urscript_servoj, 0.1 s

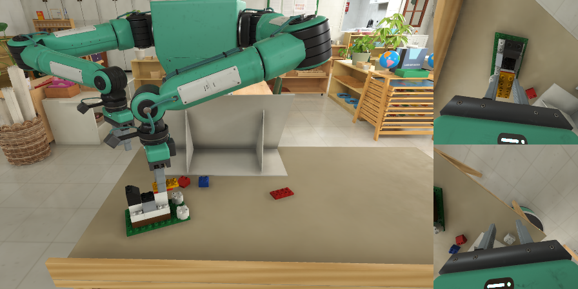R joints 80 43 -98 122 -104 81 110, 450 -150 848, 0 0 -100, -49 -87 0, 46. L joints 89 21 -107 87 90 -73 12, 614 61 842, 0 0 -100, -81 -58 0, 31. Torso joints 611. Base. Camera 1082 336 1211, -86 -23 -45, -25 97 -1
servoj([1.4030, 0.7479, -1.7143, 2.1299, -1.8108, 1.4195, 1.9200]) # right
rq_move(149) # right
servoj([1.5578, 0.3656, -1.8662, 1.5159, 1.5736, -1.2714, 0.2021]) # left
rq_move(184) # left
set_torso([0.611])
set_base([0.000, 0.000, 0.0000])

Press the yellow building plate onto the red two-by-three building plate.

servoj([1.3891, 0.7449, -1.7052, 2.1287, -1.7953, 1.4176, 1.9793]) # right
servoj([1.5497, 0.3685, -1.8685, 1.5178, 1.5666, -1.2604, 0.2036]) # left
rq_move(216) # left
set_torso([0.609])
set_base([0.000, 0.000, -0.0004])
